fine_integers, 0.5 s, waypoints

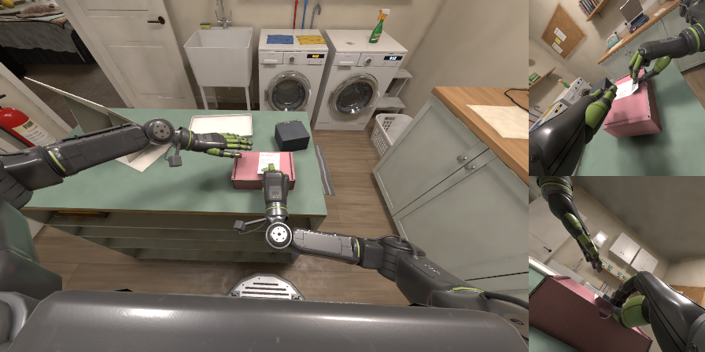R 461 5 929, 85 6 -52, 52 3 85, 0, tips 16 41 123, 23 53 125, 7 52 124, -10 43 56, -22 42 51. L 498 157 938, 9 -21 -97, -40 89 -23, 30, tips 55 -104 74, 27 -144 97, 4 -154 101, -18 -145 97, -40 -123 85. Base. Head 2 53. Camera 96 5 1405, 60 2 -80, 4 -100 0
46147,513,92852,15633,16623,9396,0,1584,4127,12329,2310,5260,12497,685,5186,12363,-989,4343,5567,-2206,4191,5113,49811,15728,93798,-6495,30061,-3519,3001,5532,-10365,7423,2710,-14360,9677,446,-15374,10143,-1778,-14504,9747,-4022,-12319,8480,0,0,0,418,9300

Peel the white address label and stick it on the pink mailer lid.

46212,463,92770,15642,16629,9388,0,1740,5335,11881,2146,4571,12173,594,4579,12079,-1000,4314,5568,-2169,4200,5152,49880,8951,89308,-6452,30030,-3513,3028,5477,-10387,7430,2772,-14332,9695,451,-15387,10134,-1758,-14488,9765,-4029,-12320,8477,6,-1,0,414,9299
